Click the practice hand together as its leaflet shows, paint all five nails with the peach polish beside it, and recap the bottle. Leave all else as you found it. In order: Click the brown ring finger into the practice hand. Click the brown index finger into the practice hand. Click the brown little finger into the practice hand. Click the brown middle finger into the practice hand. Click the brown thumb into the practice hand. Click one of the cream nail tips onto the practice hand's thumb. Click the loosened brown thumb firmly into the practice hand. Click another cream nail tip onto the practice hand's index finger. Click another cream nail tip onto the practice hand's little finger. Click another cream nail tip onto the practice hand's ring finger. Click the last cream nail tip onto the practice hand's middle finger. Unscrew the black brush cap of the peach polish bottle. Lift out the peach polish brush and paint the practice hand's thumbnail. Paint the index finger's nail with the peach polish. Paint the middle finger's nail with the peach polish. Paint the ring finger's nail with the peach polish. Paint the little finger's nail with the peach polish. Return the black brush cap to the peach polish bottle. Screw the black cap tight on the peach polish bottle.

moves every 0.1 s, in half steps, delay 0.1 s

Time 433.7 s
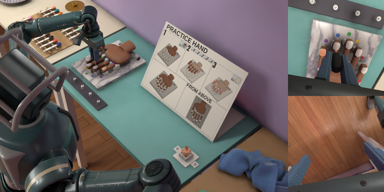C546 R471778326500600501459499591110e503724394 L440790590500600500437500577018e367755587

hold
hold
hold
hold
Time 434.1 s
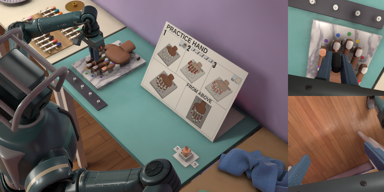C546 R471778326500600501459499591110e503724394 L440790590500600500437500577018e367754587

L500506500
L502512502
L500512502
L500508500
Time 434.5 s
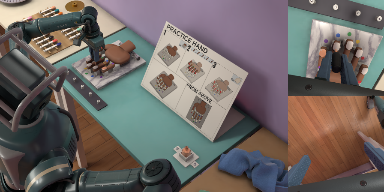C546 R471778326500600501459499591110e503724394 L440791590500600500437500577018e367755587

hold
hold
L505504503
L509504507
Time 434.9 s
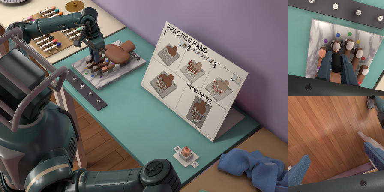C546 R471778326500600501459499591110e503724394 L440792590500600500437500577018e367755587

L505504503
L498502498
L491502493
L489502492
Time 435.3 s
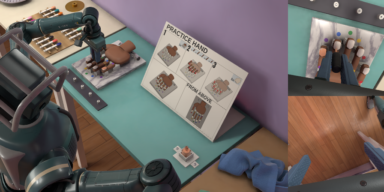C546 R471778326500600501459499591110e503724394 L441792591501600500437500577018e367755587

L489502492
L489502492
L488502490
L489504492
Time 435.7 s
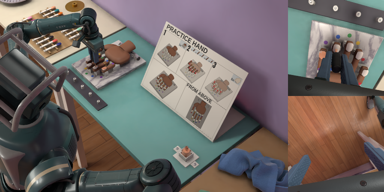C546 R471778326500600501459499591110e503724394 L439792589501600500437500577018e365755587

L489504492
L489502492
L493498495
L498492498
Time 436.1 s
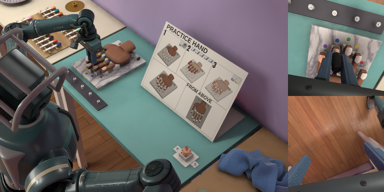C546 R471778326500600501459499591110e503724394 L436792587500600500437500577018e363755586

L506494499
L512500500
L510506500
L506508501
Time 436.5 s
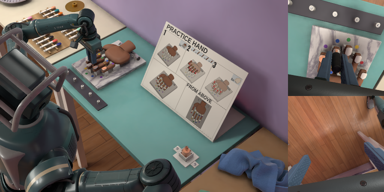C546 R471778326500600501459499591110e503724394 L437792587500600500437500577018e364755586

L505506503
L509502509
L512502512
L514502512
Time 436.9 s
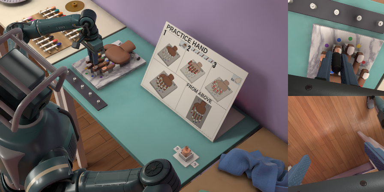C546 R471778326500600501459499591110e503724394 L439792588500600499437500577018e366755587

L514504512
L512504512
L505498507
L502492502
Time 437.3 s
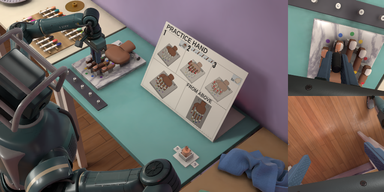C546 R471778326500600501459499591110e503724394 L442793590500600500437500577018e368755587

L500492498
L497498496
L495504497
L495508497
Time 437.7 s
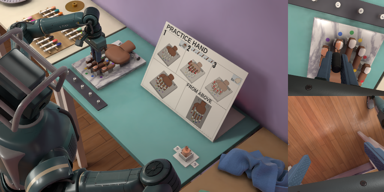C546 R471778326500600501459499591110e503724394 L442792590500600500437500577018e368755587

L493506495
L491502493
L486502490
L484502488
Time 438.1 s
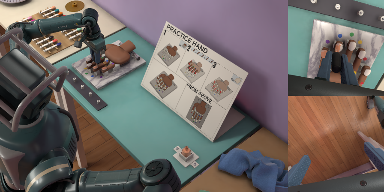C546 R471778326500600501459499591110e503724394 L441792589501600500437500577018e367755587

L484504488
L486502490
L491498495
L498492500
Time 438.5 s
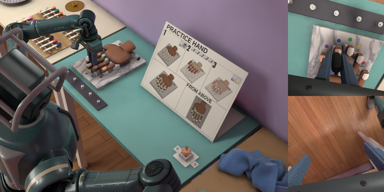C546 R471778326500600501459499591110e503724394 L438793587501600500437500577018e364755586

L497492509
L496498515
L496504513
L499508506
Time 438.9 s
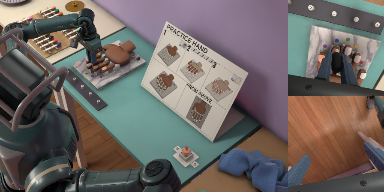C546 R471778326500600501459499591110e503724394 L437792588500600500437500577018e364755586

L505506505
L509502509
L514502512
L516502514
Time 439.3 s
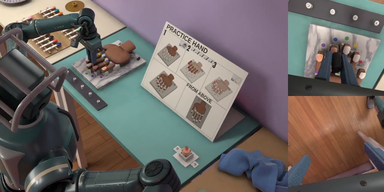C546 R471778326500600501459499591110e503724394 L437792590500600500437500577018e364755586

L516504512
L514504510
L511498506
L504494501
